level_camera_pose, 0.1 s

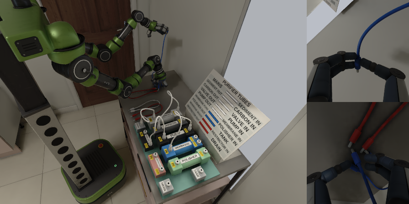R 50 885 1091, -8 99 14, -86 -14 49, 27, tips 0 -22 129, 12 21 130, -12 21 130. L 107 504 1224, 91 22 -35, 10 69 72, 6, tips 0 12 127, 12 -11 130, -12 -11 131. Base. Camera 1757, 1 70 72, 100 -1 0
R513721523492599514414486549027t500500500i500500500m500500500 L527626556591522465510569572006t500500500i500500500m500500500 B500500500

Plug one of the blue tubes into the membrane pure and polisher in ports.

R513721523492599514414486549024t500502500i500498500m500498500 L527626556591522465510569572000t500489493i500510494m500511494
